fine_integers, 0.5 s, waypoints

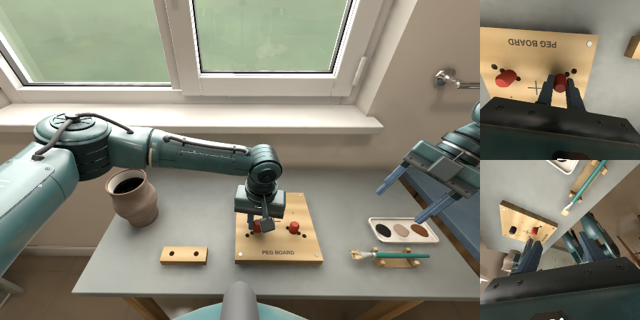R 377 -332 180, -19 46 -87, -75 -63 -18, 70. L 408 -46 50, -1 0 -100, 18 98 0, 23. Base. Head 0 40. Camera 114 0 516, 77 0 -64, 0 -100 0
37687,-33191,17976,-24980,10989,5217,7000,40795,-4575,4953,-2814,-31224,2,2269,0,0,0,-8,6976

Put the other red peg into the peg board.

37687,-33192,17980,-24978,10981,5201,7000,40801,-4562,3988,-2813,-31225,0,0,-10,11,0,-34,6968
